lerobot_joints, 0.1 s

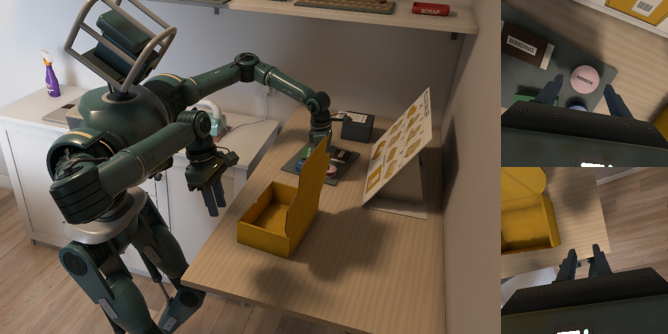R joints 123 50 -97 129 -77 90 -98, 365 -169 1097, 26 -2 -96, -8 -100 0, 30. L joints 110 58 -118 87 -86 68 -148, 549 375 969, 24 2 -97, 7 -100 0, 77. Torso joints 390. Base. Camera 692 -993 1726, -25 83 -51, 95 30 3
{"right_j1.pos": 123.1, "right_j2.pos": 50.0, "right_j3.pos": -96.8, "right_j4.pos": 128.8, "right_j5.pos": -76.9, "right_j6.pos": 89.6, "right_j7.pos": -98.0, "right_grip.pos": 28, "left_j1.pos": 110.0, "left_j2.pos": 57.6, "left_j3.pos": -117.8, "left_j4.pos": 86.8, "left_j5.pos": -86.2, "left_j6.pos": 67.9, "left_j7.pos": -148.2, "left_grip.pos": 70, "t1.pos": 390.4, "forward.pos": 0.0, "left.pos": 0.0, "turn_left.pos": 0.0}

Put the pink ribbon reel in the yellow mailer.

{"right_j1.pos": 123.1, "right_j2.pos": 50.0, "right_j3.pos": -96.7, "right_j4.pos": 128.9, "right_j5.pos": -76.9, "right_j6.pos": 89.6, "right_j7.pos": -97.9, "right_grip.pos": 28, "left_j1.pos": 106.5, "left_j2.pos": 56.6, "left_j3.pos": -118.1, "left_j4.pos": 85.4, "left_j5.pos": -87.3, "left_j6.pos": 64.4, "left_j7.pos": -148.0, "left_grip.pos": 64, "t1.pos": 390.4, "forward.pos": 0.1, "left.pos": 0.0, "turn_left.pos": 0.0}
